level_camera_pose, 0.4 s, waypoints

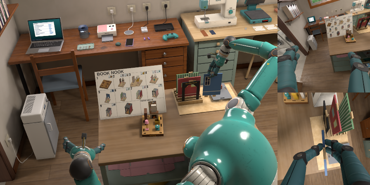R 362 1057 1574, -37 93 6, 2 -5 100, 0, tips 0 -8 145, 12 8 147, -12 9 146. L -277 881 875, -16 43 89, 96 26 4, 126, tips 0 75 145, 12 -74 147, -12 -74 147. Base. Camera 2152, -4 59 80, 100 7 0
R590764643463593506502495600000t500500500i500500500m500500500 L431720469484543589596526504126t500500500i500500500m500500500 B500500500

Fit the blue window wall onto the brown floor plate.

R553766636463593505503495600000t500522488i500482491m500483492
